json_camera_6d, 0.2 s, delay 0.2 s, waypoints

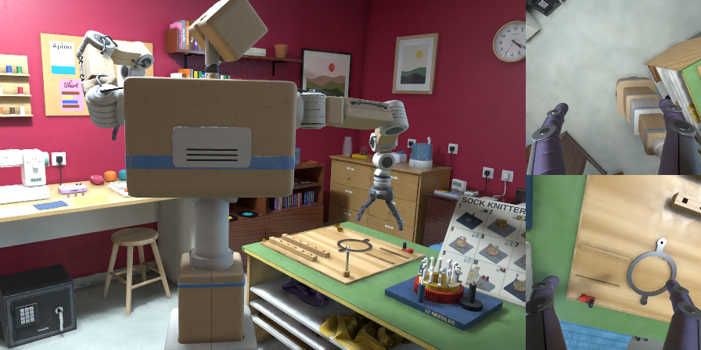R 429 180 1603, -3 98 19, -78 -14 61, 126, tips 0 -84 140, 0 82 142. L -474 -140 1600, -3 98 19, 99 0 12, 126, tips 0 75 146, 0 -74 147. Base. Camera 1380, 2 -98 -19
{"right": {"position": [0.429, 0.180, 1.603], "rotation": [-0.626, 0.128, -0.769, -0.779, -0.140, 0.611], "gripper": 0.126, "thumb": [0.000, -0.084, 0.140], "index": [0.000, 0.082, 0.142]}, "left": {"position": [-0.474, -0.140, 1.600], "rotation": [-0.120, -0.187, 0.975, 0.992, 0.004, 0.122], "gripper": 0.126, "thumb": [0.000, 0.075, 0.146], "index": [0.000, -0.074, 0.147]}, "base": [0.000, 0.000, 0.000]}

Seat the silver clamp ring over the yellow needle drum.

{"right": {"position": [0.425, 0.223, 1.625], "rotation": [-0.622, 0.138, -0.771, -0.782, -0.141, 0.606], "gripper": 0.126, "thumb": [0.000, -0.084, 0.141], "index": [0.000, 0.083, 0.142]}, "left": {"position": [-0.474, -0.141, 1.599], "rotation": [-0.120, -0.188, 0.975, 0.993, 0.003, 0.122], "gripper": 0.126, "thumb": [0.000, 0.075, 0.146], "index": [0.000, -0.074, 0.147]}, "base": [0.000, 0.000, 0.000]}
